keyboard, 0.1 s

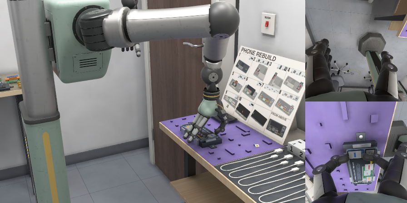R 190 602 1277, -1 100 -1, -92 -1 -40, 31, tips 0 -25 129, 23 102 130, 0 23 131, -23 95 136. L -112 377 1775, 0 100 0, 40 0 -92, 126, tips 0 76 145, 23 -74 147, 0 -74 147, -23 -74 147. Base. Camera 632, -2 34 94, 100 4 0

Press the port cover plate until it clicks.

R> a1 r4 ring 0 1 0
